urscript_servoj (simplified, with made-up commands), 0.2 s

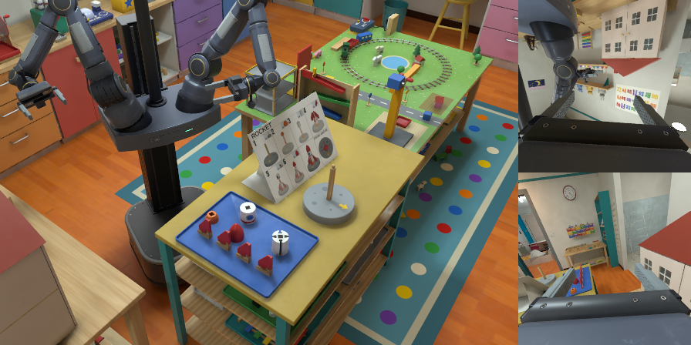R joints 16 -28 -77 125 54 84 51, 186 -436 430, 98 18 -7, 18 -98 -10, 110. L joints 32 20 16 118 50 87 38, 330 109 400, -18 -98 -7, 98 -18 9, 110. Torso joints 578. Base. Camera 1735 -496 1328, -66 38 -65, 49 87 0
right: servoj([0.2853, -0.4842, -1.3503, 2.1800, 0.9510, 1.4682, 0.8953])
right: rq_move(0)
left: servoj([0.5517, 0.3564, 0.2743, 2.0529, 0.8756, 1.5113, 0.6632])
left: rq_move(0)
set_torso([0.578])
set_base([0.000, 0.000, 0.0000])

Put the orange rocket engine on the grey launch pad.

set_base([0.012, -0.002, -0.1251])
